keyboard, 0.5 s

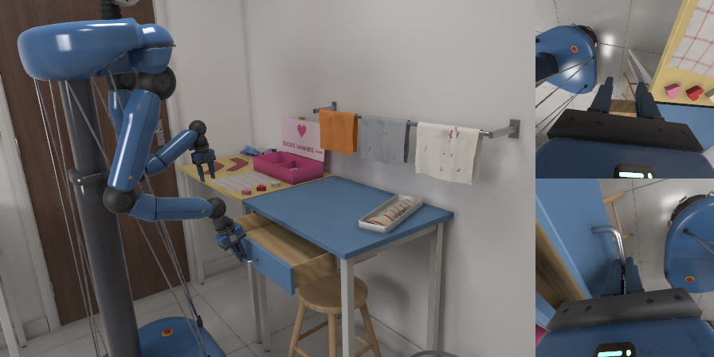R -147 718 1435, 31 93 19, -79 36 -49, 10. L -308 535 1868, 8 100 4, 85 -9 51, 40. Base. Camera 1431, -2 29 96, 100 7 0

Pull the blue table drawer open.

R> a9 f1 s5 x9
